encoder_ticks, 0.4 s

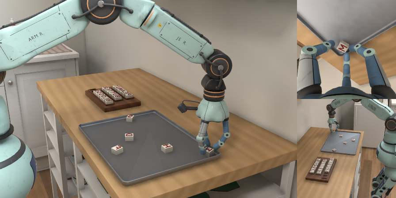R joints 22 52 67 3 56 -47, 579 -241 912, -1 1 -100, 92 40 0, 32, tips 0 -42 146, 13 8 147, -13 8 147. Torso joints 310. Base. Camera 1 -952 1377, 43 84 -33, 89 -46 -1
2302,2645,2816,2078,2683,1508,32,0,-42,146,13,8,147,-13,8,147,310,0,0,2048

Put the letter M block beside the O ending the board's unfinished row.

2311,2633,2846,2079,2666,1498,32,0,-41,146,13,8,147,-13,8,147,310,0,0,2048
